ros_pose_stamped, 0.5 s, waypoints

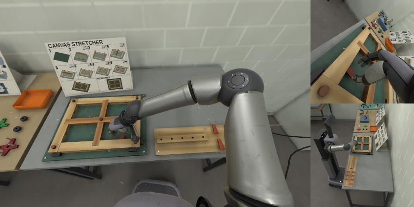R 328 193 54, 0 0 -100, -9 100 0, 31, tips 12 18 105, 20 61 106, 6 61 105, -8 34 56. Base. Head 7 53. Camera 124 8 581, 59 7 -80, 12 -99 0
pose: {position: {x: 0.3277, y: 0.1928, z: 0.0540}, orientation: {x: -0.047, y: 0.999, z: -0.001, w: 0.002}}
gripper: {position: 0.0306}
thumb: {thumb_x: 0.0121, thumb_y: 0.0177, thumb_z: 0.1047}
index: {index_x: 0.0204, index_y: 0.0611, index_z: 0.1058}
middle: {middle_x: 0.0056, middle_y: 0.0607, middle_z: 0.1048}
ring: {ring_x: -0.0083, ring_y: 0.0339, ring_z: 0.0556}
base: {forward: 0.0000, left: 0.0000, turn_left: 0.000}
head: {pan: 0.115, tilt: 0.930}

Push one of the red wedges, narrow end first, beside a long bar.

pose: {position: {x: 0.3279, y: 0.1921, z: 0.0209}, orientation: {x: -0.048, y: 0.999, z: -0.001, w: 0.002}}
gripper: {position: 0.0309}
thumb: {thumb_x: 0.0122, thumb_y: 0.0176, thumb_z: 0.1047}
index: {index_x: 0.0204, index_y: 0.0610, index_z: 0.1058}
ring: {ring_x: -0.0083, ring_y: 0.0339, ring_z: 0.0557}
base: {forward: -0.0001, left: 0.0001, turn_left: 0.000}
